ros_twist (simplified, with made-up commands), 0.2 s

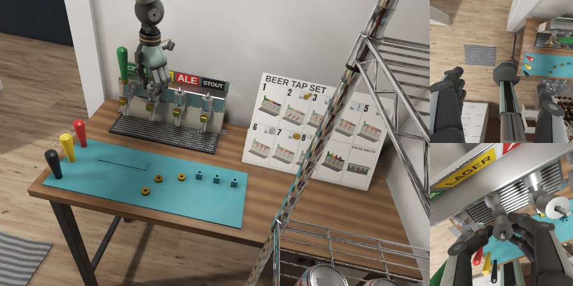R 648 -272 181, -1 0 -100, -38 -92 0, 30, tips 0 -22 145, 23 19 146, 0 26 147, -23 19 146. L 537 145 543, 0 0 -100, 0 -100 0, 126, tips 0 76 145, 23 -74 147, 0 -74 147, -23 -74 147. Base. Camera -111 -552 671, 75 5 -66, 17 -98 12

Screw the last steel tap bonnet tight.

right_twist: {linear: {x: 0.006, y: -0.003, z: -0.001}, angular: {x: -0.03, y: -0.02, z: -1.84}}
right_gripper: {position: 0.015}
right_thumb: {thumb_x: 0.000, thumb_y: -0.015, thumb_z: 0.008}
right_index: {index_x: 0.000, index_y: 0.007, index_z: 0.002}
right_middle: {middle_x: 0.000, middle_y: 0.000, middle_z: 0.000}
right_ring: {ring_x: 0.000, ring_y: 0.006, ring_z: 0.002}
left_twist: {linear: {x: 0.000, y: 0.000, z: 0.000}, angular: {x: 0.00, y: 0.00, z: 0.00}}
left_gripper: {position: 0.126}
left_thumb: {thumb_x: 0.000, thumb_y: 0.000, thumb_z: 0.000}
left_index: {index_x: 0.000, index_y: 0.000, index_z: 0.000}
left_middle: {middle_x: 0.000, middle_y: 0.000, middle_z: 0.000}
left_ring: {ring_x: 0.000, ring_y: 0.000, ring_z: 0.000}
cmd_vel: {linear: {x: 0.000, y: 0.000}, angular: {z: 0.00}}
